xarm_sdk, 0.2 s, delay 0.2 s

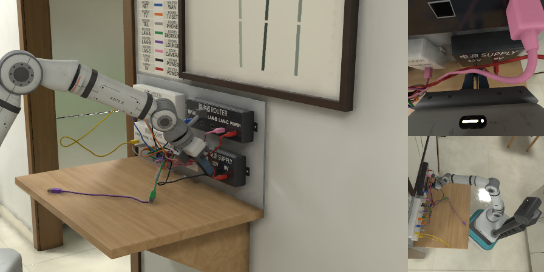R 670 302 87, 50 40 -77, 62 -78 0, 10. Base. Camera 754 -1305 564, -6 97 -23, 100 6 0
arm.set_servo_cartesian([669.6, 302.3, 86.6, 179.9, -39.7, 38.5])
arm.set_gripper_position(78)
base.move(0.0, 0.0, 0.0)

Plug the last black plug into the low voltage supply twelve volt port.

arm.set_servo_cartesian([673.0, 304.8, 84.0, 180.0, -39.5, 38.4])
arm.set_gripper_position(0)
base.move(0.1, 0.0, 0.0)
